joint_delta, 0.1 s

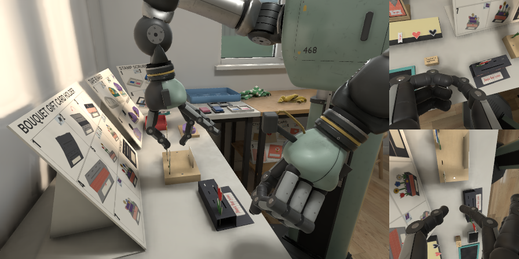R joints 114 35 -119 103 -71 23 6, 507 -183 147, -12 7 -99, -86 50 14, 21, tips 0 -20 145, 23 102 129, 0 18 147, -23 100 132. L joints 112 40 -128 124 -30 -17 -153, 526 66 118, 40 -43 -81, -73 -69 0, 0, tips 0 0 145, 23 -11 108, 0 -12 108, -23 -11 108. Torso joints 668. Base. Camera 788 216 355, -61 -71 -35, -75 66 -1

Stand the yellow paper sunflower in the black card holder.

R534561467536495496468501t500500500i500500500m500500500r500503497 L501500500501499500501500t500500500i500500500m500500500r500500500 B500500500
